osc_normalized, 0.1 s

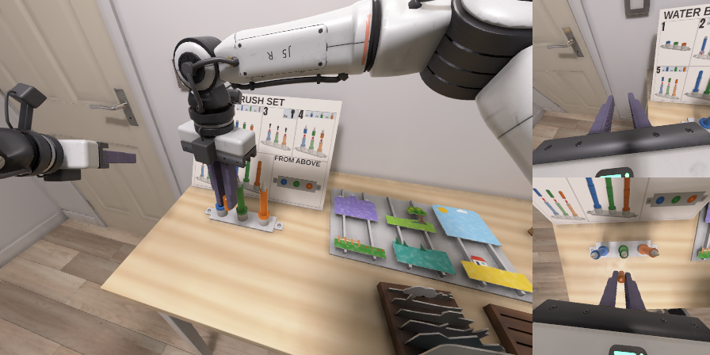R 470 3 971, 0 1 -100, -61 -79 0, 16. L 626 245 1014, 80 -18 -57, -22 -98 0, 33. Base. Head -12 38. Camera 154 -18 1272, 77 -16 -62, -21 -98 0

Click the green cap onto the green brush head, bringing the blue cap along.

[0.020, -0.092, 0.093, 0.000, 0.000, 0.000, 0.99, 0.000, 0.000, 0.000, 0.000, 0.000, 0.000, 0.49, 0.000, 0.000, 0.000, 0.000, 0.000]
